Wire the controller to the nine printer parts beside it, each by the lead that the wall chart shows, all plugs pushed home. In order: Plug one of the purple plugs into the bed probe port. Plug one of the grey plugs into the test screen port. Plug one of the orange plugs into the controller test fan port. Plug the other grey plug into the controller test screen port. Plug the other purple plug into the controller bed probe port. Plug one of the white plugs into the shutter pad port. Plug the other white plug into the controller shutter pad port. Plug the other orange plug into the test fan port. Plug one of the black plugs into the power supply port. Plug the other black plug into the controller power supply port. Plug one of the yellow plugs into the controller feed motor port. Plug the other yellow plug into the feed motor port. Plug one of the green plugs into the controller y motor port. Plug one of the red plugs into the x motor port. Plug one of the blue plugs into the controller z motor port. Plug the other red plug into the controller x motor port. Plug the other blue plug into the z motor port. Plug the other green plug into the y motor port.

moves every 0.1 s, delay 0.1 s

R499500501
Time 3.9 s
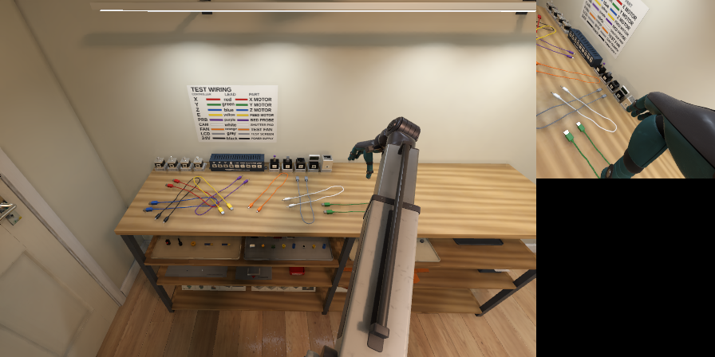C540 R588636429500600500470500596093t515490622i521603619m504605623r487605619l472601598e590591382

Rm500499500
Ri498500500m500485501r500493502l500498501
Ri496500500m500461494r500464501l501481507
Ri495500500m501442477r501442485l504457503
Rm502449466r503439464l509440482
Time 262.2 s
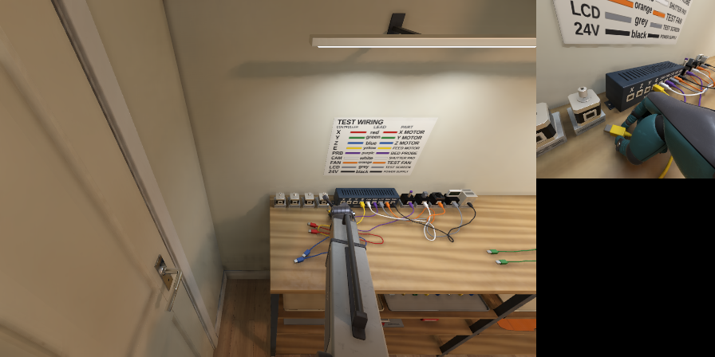C539 R576710441472586542583500556000t516535621i516562622m506533578r492529570l484530561e564660379

R500499501
R500498500m500500497r500500497l500501499
R499496500m500500497
R499493500r499500497l501501499
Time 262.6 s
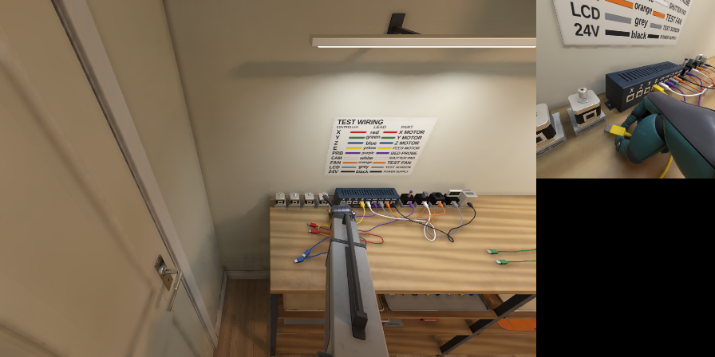C539 R576709440472586542583500556000t515534621i516562622m507532574r492528567l483530559e564660379

R500489500
R500486500r500501498
R500484500r500501498
R500484501
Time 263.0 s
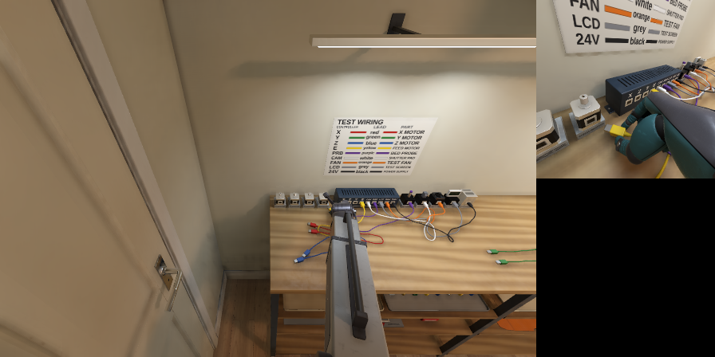C539 R576705440472586542583500556000t515534621i516562622m507532572r492528566l483531558e564656378

R500487501
R499491501
R499496501
hold
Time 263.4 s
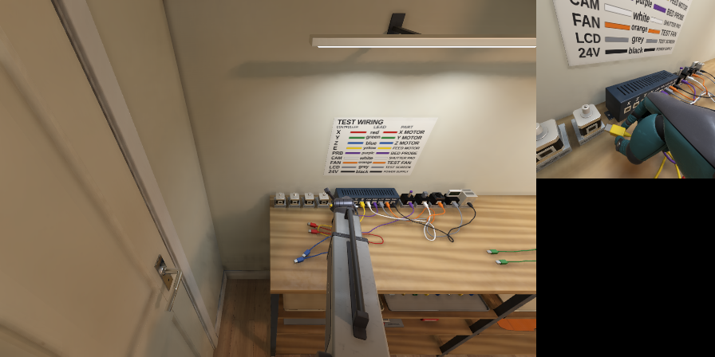C539 R576699440472586542583500556000t515534621i516562622m507532572r492529565l483531558e564651378

hold
R500500500
hold
hold
hold
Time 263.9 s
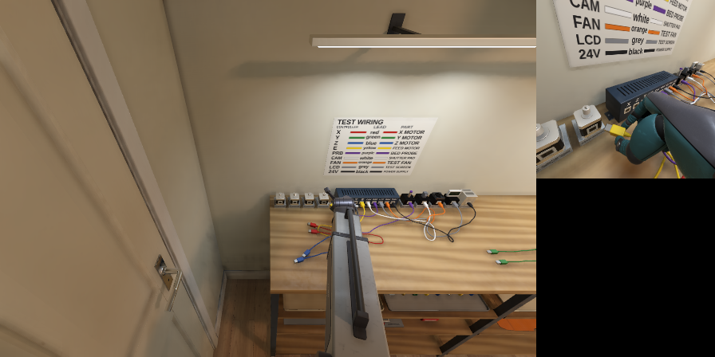C539 R576699440472586542583500556000t515534621i516562622m507532572r492529565l483531558e564651378

R493499496500511501500
R485498492500522502500
R481496491500528503500t501505498i501495499
R481496492501528503500t501507498i501493499m500500499r499500498
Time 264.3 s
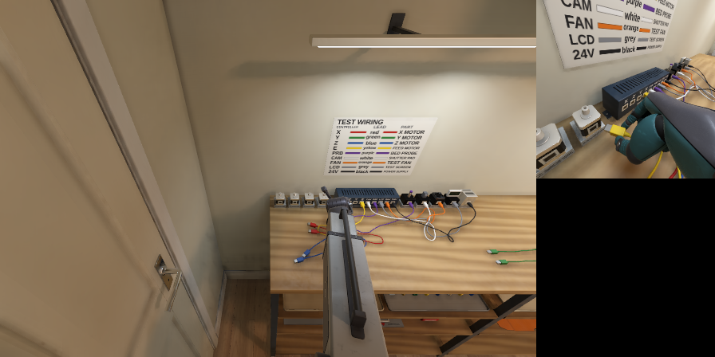C539 R573699438477586546591502542000t515534621i516562622m507532572r492529565l483531558e557650377

R484498494501524502500t501508497i501491498m500500498l500500499
R487501498501519501500t501509496i501489497
R491506504500512501500t502511496i502487497r500500498
R495511508500507501500t502513495i502486496
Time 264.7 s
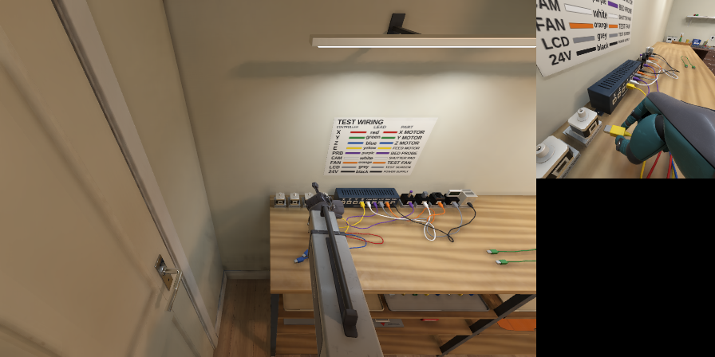C539 R568698436492585553600504508000t515535621i516562622m507532571r492529565l483531557e543650380

R499511510t502510496i502489497
R499509510t501504499i501495499
R499506507499500500500t501502499i500497499l501500501
Ri500496499
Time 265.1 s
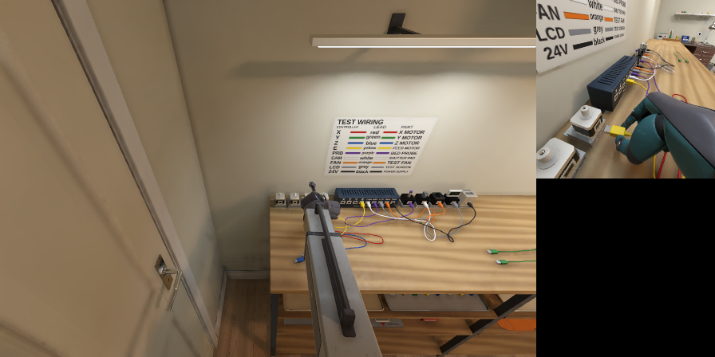C539 R567702440495584553600505502000t515535620i516562622m507532570r492529564l483531556e541654386

R500501501t501503499i501494499m500500501
Rt501504499i501495499
Rl501500502
Rt501507499i500493498
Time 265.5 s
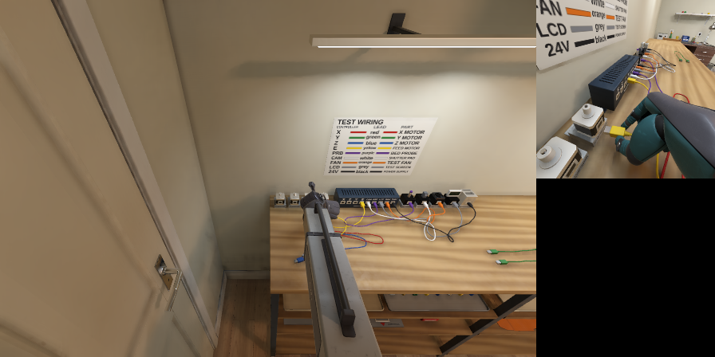C539 R567702440495585553600505502000t515535620i516562622m507532571r492529564l483531557e541654386

hold
hold
hold
R501500503503505500500
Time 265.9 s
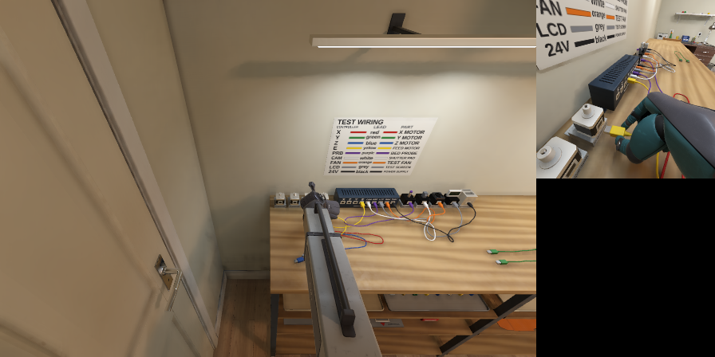C539 R567702440495585553600505502000t515535621i516562622m507532571r492529565l483531557e541654386

R501500506505509500500
R500500507
R500500506501502500500
R500500504
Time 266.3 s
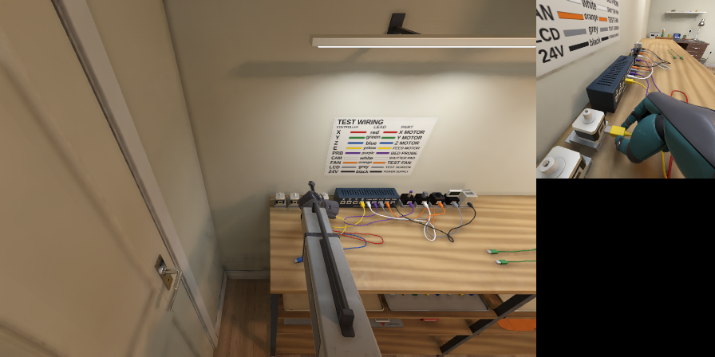C539 R567702442499582557600505494000t515535621i516562622m507532571r492529565l483531557e539655389

R500500504
R500500504
R500500504
hold
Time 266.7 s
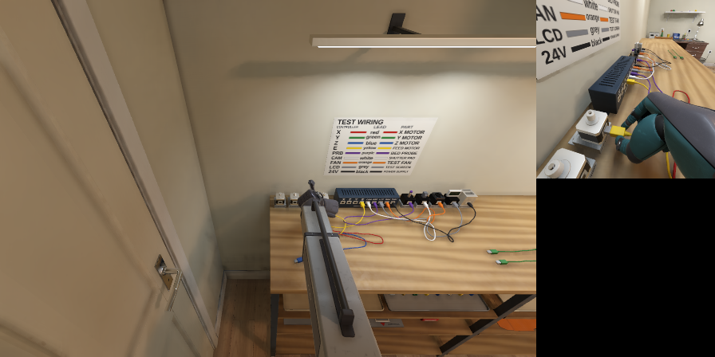C539 R567702443499582557600505494000t515535621i516562622m507532571r492529565l483531557e539655390

hold
Rt503508497i501491498l500500501
Rt504510497i502489498m500500499
Rt504512496i502487497l501500500
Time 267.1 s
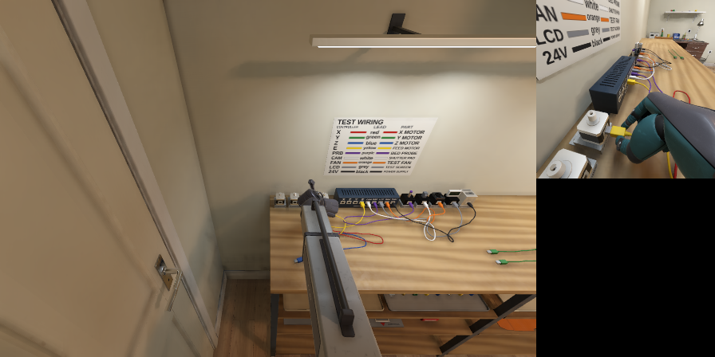C539 R567702444499582557600505494000t514535621i516562622m507532571r492529565l483531557e539655390

Rt503510497i502488497l501500500
Rt503511496i502487497
Rt503513495i502485496
Rt503515494i502483495
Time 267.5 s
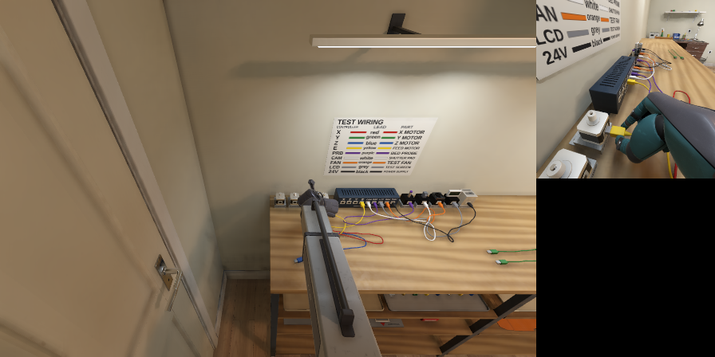C539 R567702444499582557600505494000t515536621i516562622m507532570r492529564l483531557e539655390

R500501502t505522490i504477492
R500501504t504520491i503479493
R499501506t504521491i502477492
R498501507t504524489i501471489
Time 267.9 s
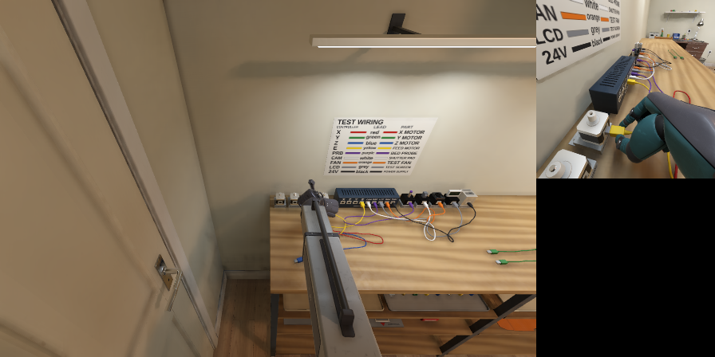C540 R563702446499582557600505493000t516537621i520562623m507532570r492529564l483531557e535655393

R498501507t507528486i506468487
R498501507t507527486i506469487
R497501508t507525487i505473489
R497502510t507523489i505474491
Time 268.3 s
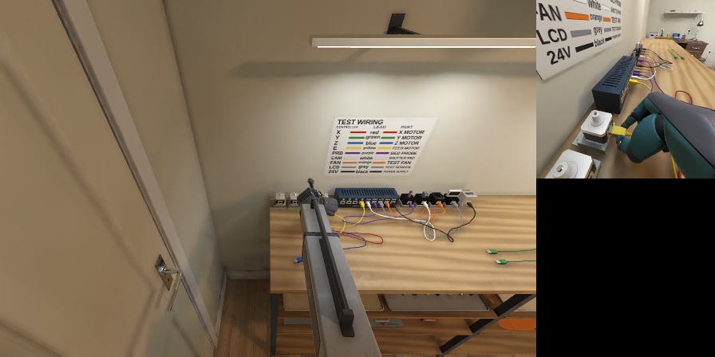C540 R562702448500582557600505493000t514537621i516562622m507532570r492529564l483531557e534655395

R498502510t507523489i505473490
Rt507525487i506468487
Rt508524488i506470489
hold
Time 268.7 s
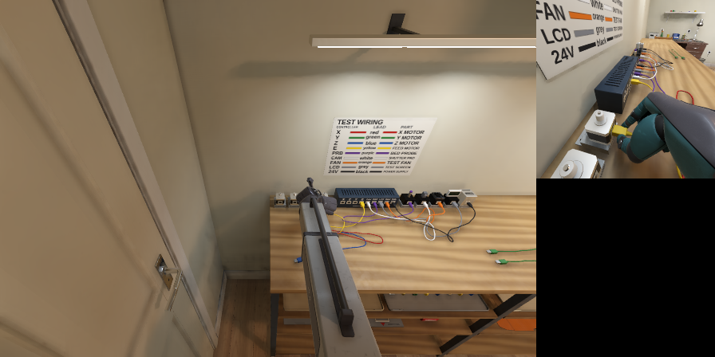C540 R562702449500582557600505493000t514538620i516562622m507532570r492529564l483531557e534655397

Rt508523489i505471489
hold
Rt508522489i505472490
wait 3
R498501507
R498502508
Rt505523489
R498502508
hold
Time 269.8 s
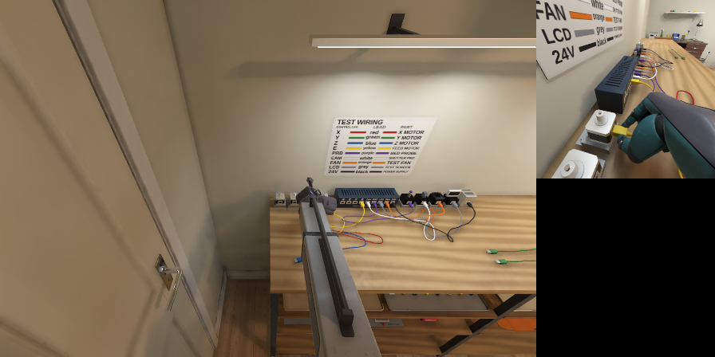C540 R562702450500582557600505492000t512539620i516563622m507532570r492529564l483531557e533655397

R498502508
hold
Ri505471489
hold
Rt507523488i505469488
Rt508524488i506468487
Rt508525487i506466486
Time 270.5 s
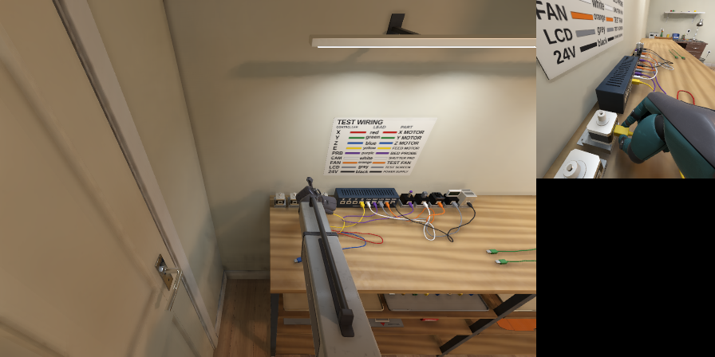C540 R561702450500582557600505492000t511539619i516563622m507532570r492529564l483531557e533655398

R499502506t508526487
Rt507520491i505473491
R499502505t502507497i501491498r500500499
R500502504t500499500i500501500r500500499
R500502503r499500500
R502499499t501499500r499500500
R502488494t501499500i500499500r499500500
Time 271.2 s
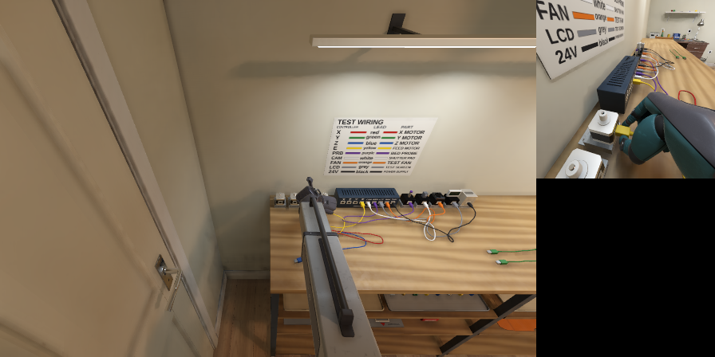C540 R561703450500582557600505493000t510538619i515566623m507532570r492529564l483531557e534656397

R503477489500498500500t501498499i500502500r500500499
R510472485500495500500t500498499i499503500
R518474483499490499500t502494501i500503500m500501506r500500503l500500505
R529479482498484498500t503490502i500505500r500501507
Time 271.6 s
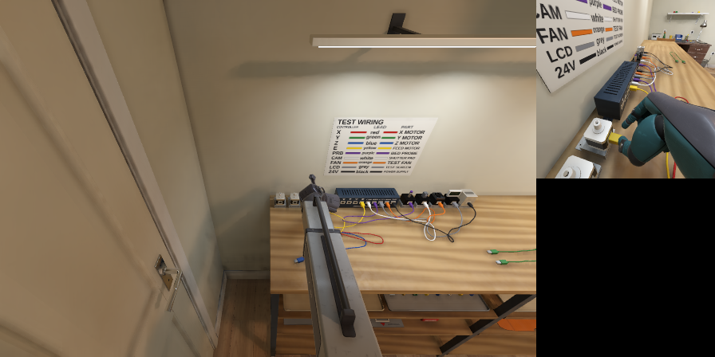C539 R569693443496582557600505499000t511535619i515567623m507532570r492529565l483531557e544646386

R538484481498479498500t503491502i500503500m499503511r500501505l500501510
R545489480498476499500t502494502m499502508r500500503l500501506
R548492479498474498500m499502505r499501503l500500503
R551496478499472497500t501499501m500501503r499501503l500501502
